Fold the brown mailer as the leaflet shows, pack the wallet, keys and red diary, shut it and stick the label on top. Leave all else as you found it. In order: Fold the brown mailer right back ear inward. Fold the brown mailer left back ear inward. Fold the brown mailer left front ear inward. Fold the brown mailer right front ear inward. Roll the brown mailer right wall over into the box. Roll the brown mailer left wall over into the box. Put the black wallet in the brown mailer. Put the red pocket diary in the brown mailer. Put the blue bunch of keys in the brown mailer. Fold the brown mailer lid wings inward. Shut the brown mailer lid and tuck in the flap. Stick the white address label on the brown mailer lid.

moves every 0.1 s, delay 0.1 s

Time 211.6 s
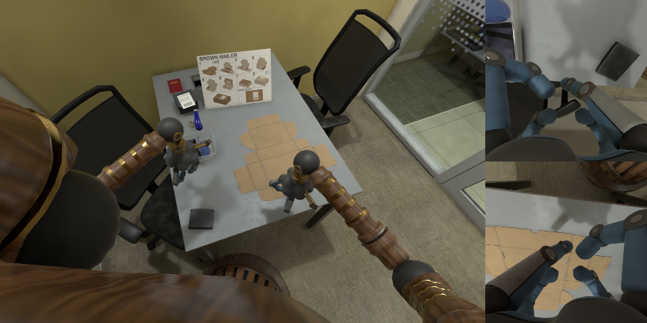C559 R553717337500600500406500535009t500501678i533500634m500530635r468500634e612653252 L444706362500600500594500465015t500500678i534500632m500465632r466500632e376640284 E520560

Rm500504497
R507489504501502503500 L504500496502505500500
R517471513503504507500 L511500492504512499500
R527464520505506511500 L516500489506516499500
R534469522506507513500 L516501489506517499500e490490501
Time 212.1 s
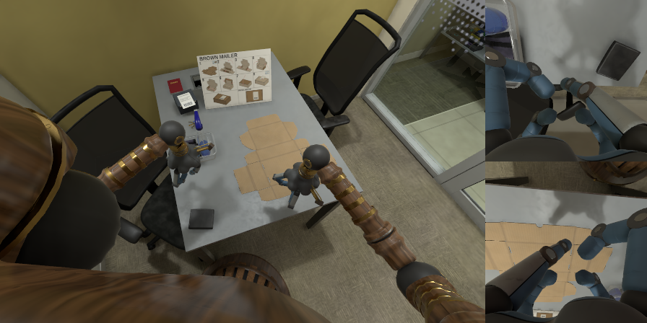C559 R558710341493600503408493539015t500500679i535500632m500534632r466500632e614652250 L448706361501600504589501454015t500500678i534500632m500465632r466500632e375639283 E520560

R539480520506508514500 L517501490506517499500e490489503
R543490517505509515500 L516501490506518499500e491490503
R546497513506509515500 L516501490506518499500e491491502
R549500511507509514500 L516501490506517498500e491491503
R552504509509509513500 L516501489506517498500e492491504
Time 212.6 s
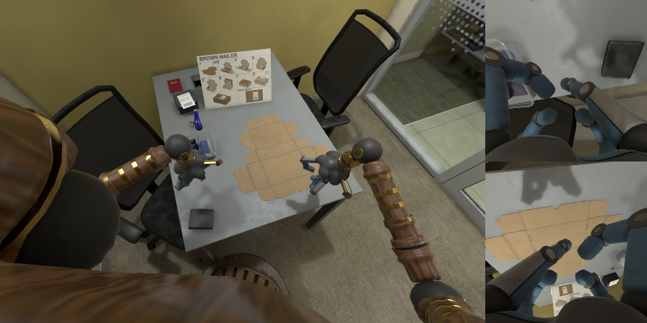C559 R579702352469594517421465550015t500500679i535500632m500534632r466500632e619652240 L456707356506599514569506428015t500500678i534500632m500465632r466500632e369634284 E520560

R552509507510509512500 L516501489506517499500e493491505
R550515504510508511500 L516501490506517499500e495492504
R549520501510507509500 L515501490505518498500e500501493
R536517499507506506500 L515501490505518498500e501504490
R516507498 L516501490506517499500e498498498
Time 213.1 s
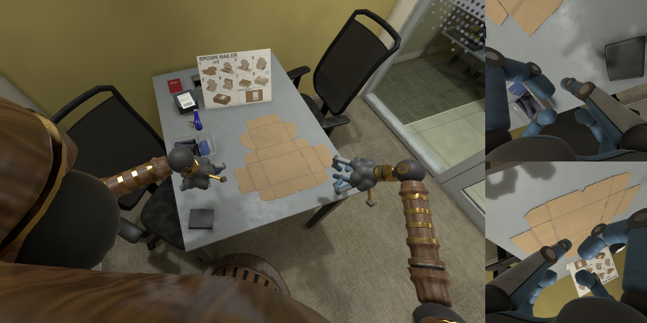C559 R606709355455581538438441552015t500500679i535500632m500534632r466500632e616654228 L465708351514597521542514410015t500500678i534500632m500465632r466500632e366630284 E520560

R502501499 L515501491506517499500e496493505
L515502491506517498500e499500496
L511502493504513499500e502506489
L504500496
hold
